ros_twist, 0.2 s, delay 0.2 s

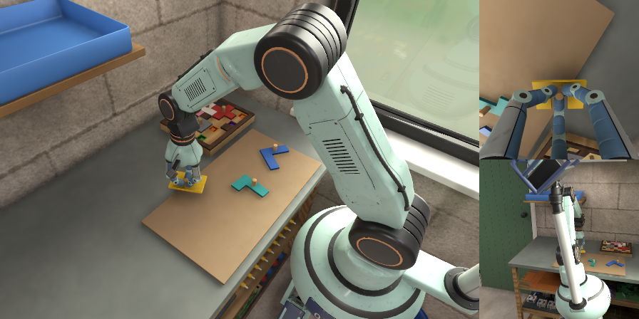R -37 -488 67, 1 1 -100, -17 -99 -1, 8, tips 0 -12 146, 11 6 147, -10 6 146. Base. Camera 430 -88 737, -64 -33 -69, -51 86 7

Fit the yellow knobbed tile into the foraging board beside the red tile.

twist: {linear: {x: -0.293, y: -0.044, z: 0.017}, angular: {x: -0.05, y: 0.00, z: 1.05}}
gripper: {position: 0.000}
thumb: {thumb_x: 0.000, thumb_y: 0.005, thumb_z: 0.000}
index: {index_x: -0.005, index_y: 0.000, index_z: -0.001}
middle: {middle_x: 0.005, middle_y: -0.005, middle_z: -0.001}
cmd_vel: {linear: {x: 0.000, y: 0.000}, angular: {z: 0.00}}
